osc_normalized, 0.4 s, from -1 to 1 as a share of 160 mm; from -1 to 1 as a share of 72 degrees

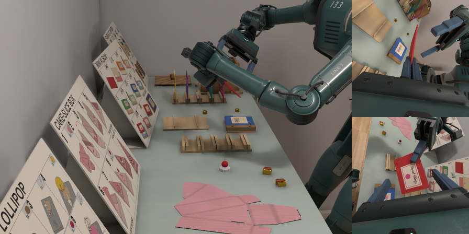R 417 -34 211, 40 70 -59, 79 7 61, 110. L 454 45 188, -35 -78 -51, -71 -14 69, 2. Base. Camera 644 1780 597, -3 -96 -29, -100 3 -2

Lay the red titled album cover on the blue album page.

[-0.024, 0.018, -0.022, -0.008, -0.027, 0.064, -0.99, 0.016, -0.086, -0.014, -0.011, 0.067, 0.016, 1.00, 0.000, 0.000, 0.000]
